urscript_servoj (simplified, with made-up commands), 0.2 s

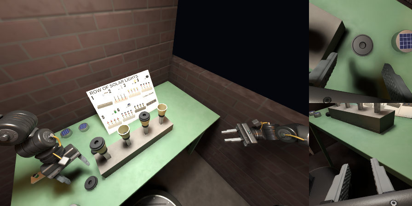R joints 67 73 -110 83 -13 65 -148, 425 -399 98, 7 95 -32, 100 -4 8, 35. L joints 100 70 -125 139 -60 1 26, 267 330 110, -20 -28 -94, -79 62 -2, 76. Torso joints 705. Base. Camera 131 -2 665, 70 -1 -71, -2 -100 0
right: servoj([1.1638, 1.2659, -1.9147, 1.4449, -0.2241, 1.1315, -2.5832])
right: rq_move(174)
left: servoj([1.7509, 1.2183, -2.1789, 2.4335, -1.0513, 0.0212, 0.4542])
left: rq_move(79)
set_torso([0.705])
set_base([0.000, 0.000, 0.0000])

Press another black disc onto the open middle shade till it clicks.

right: servoj([1.1448, 1.2639, -1.8900, 1.4388, -0.2419, 1.1333, -2.5964])
left: servoj([1.6343, 1.2085, -2.1449, 2.4362, -1.0243, -0.0681, 0.5190])
set_torso([0.706])
set_base([0.000, 0.000, 0.0001])
